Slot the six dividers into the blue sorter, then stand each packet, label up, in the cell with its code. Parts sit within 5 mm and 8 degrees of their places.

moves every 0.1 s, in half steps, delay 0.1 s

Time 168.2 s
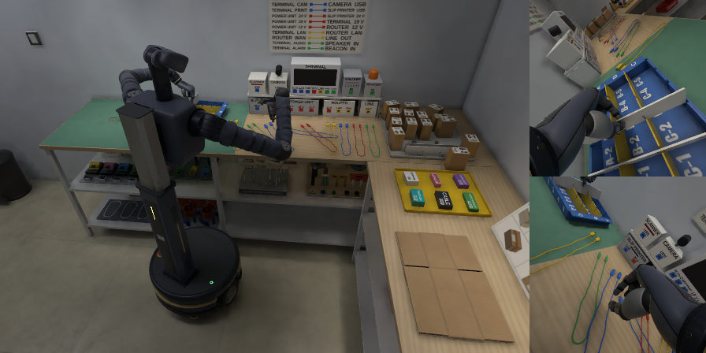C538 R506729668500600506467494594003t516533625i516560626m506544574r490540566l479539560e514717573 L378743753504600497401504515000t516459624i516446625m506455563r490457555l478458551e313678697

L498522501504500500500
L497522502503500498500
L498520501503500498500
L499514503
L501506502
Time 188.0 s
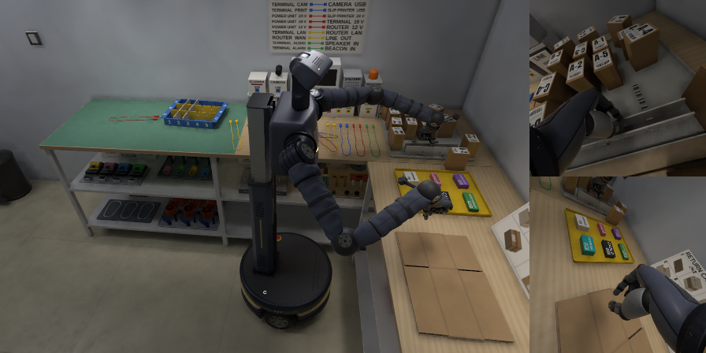C538 R647729478505600502577494564003t516533625i516560626m506544574r490540566l479539560e561716437 L714751630525596488500488401000t515459625i517445626m507456569r490459561l479460555e628681634

L500430500
L499410498m500500497r500499497l500499498
L497404499
L495412499501504502500
L490428495501510502500m500499498r499499499l500499499
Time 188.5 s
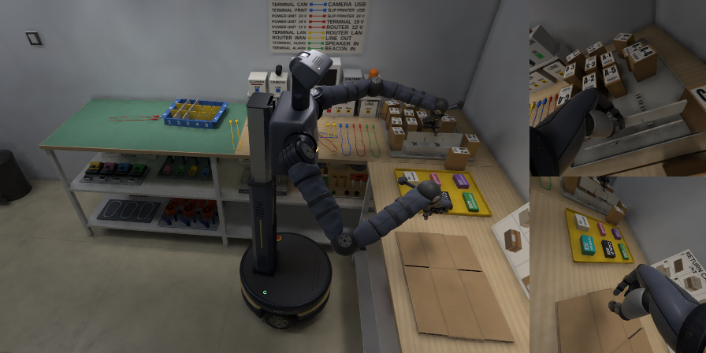C538 R647729478505600502577494564003t516533625i516560626m506544574r490540566l479539560e561716437 L714730630525596488500488401000t515458625i517445626m507456565r490459557l479460552e626669638

L480450486500522500500e481464538
L468472482500530500500e473470552
L461488479500536500500e469478556
L460492477498538501500
L460496477498538501500
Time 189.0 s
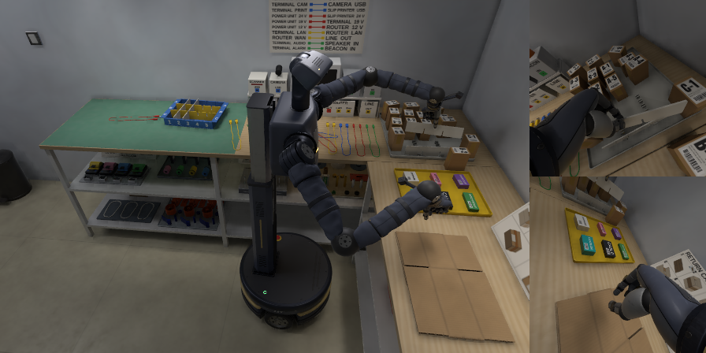C538 R647729478505600502577494564003t516533625i516560626m506544574r490540566l479539560e561717437 L707721626521596483475488404000t515458625i517445626m507455563r490458556l478459551e620662650

L462496476500538500500
L462496476500538500500
L459496476498538501500
L460496477498540501500
L462496476500540500500
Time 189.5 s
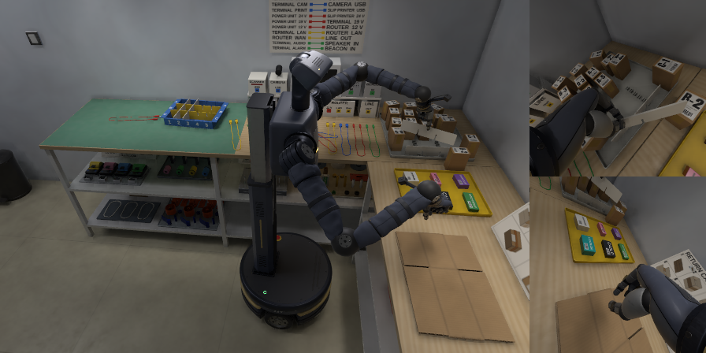C538 R647729478505600502577494564003t516533625i516560626m506544574r490540566l479539560e561717437 L696720619514596477444488418000t515458625i517445626m507455563r490458556l478459551e612662662

L462498476500538500500
L461498475500538500500e476498526
L461498475498538501500
L460496477498538501500
L460496477500540500500t502490497r500499499l500499499
